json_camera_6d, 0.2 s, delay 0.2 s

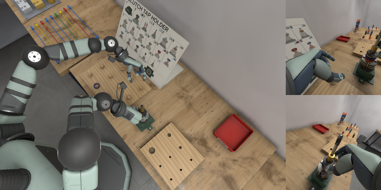R -5 79 735, 35 1 94, 72 64 -28, 19, tips 13 17 105, 12 60 105, 5 37 52, -8 36 46. L -26 -73 798, 12 92 38, -99 14 -2, 31, tips 13 -9 104, 13 -70 105, 6 -36 62, -8 -34 56. Base. Camera 847, -3 -38 -93
{"right": {"position": [-0.005, 0.079, 0.735], "rotation": [0.602, -0.769, -0.215, 0.718, 0.639, -0.276], "gripper": 0.019, "thumb": [0.013, 0.017, 0.105], "index": [0.012, 0.060, 0.105], "middle": [0.005, 0.037, 0.052], "ring": [-0.008, 0.036, 0.046]}, "left": {"position": [-0.026, -0.073, 0.798], "rotation": [0.076, 0.372, -0.925, -0.990, 0.141, -0.025], "gripper": 0.031, "thumb": [0.013, -0.009, 0.104], "index": [0.013, -0.070, 0.105], "middle": [0.006, -0.036, 0.062], "ring": [-0.008, -0.034, 0.056]}, "base": [0.000, 0.000, 0.000]}

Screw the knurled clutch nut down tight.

{"right": {"position": [-0.004, 0.079, 0.736], "rotation": [0.115, -0.987, -0.109, 0.989, 0.123, -0.076], "gripper": 0.023, "thumb": [0.012, 0.013, 0.104], "index": [0.012, 0.064, 0.105], "middle": [0.005, 0.038, 0.052], "ring": [-0.008, 0.036, 0.046]}, "left": {"position": [-0.026, -0.073, 0.798], "rotation": [0.076, 0.372, -0.925, -0.990, 0.141, -0.025], "gripper": 0.031, "thumb": [0.013, -0.009, 0.104], "index": [0.013, -0.070, 0.105], "middle": [0.006, -0.036, 0.062], "ring": [-0.008, -0.034, 0.056]}, "base": [0.000, 0.000, 0.000]}
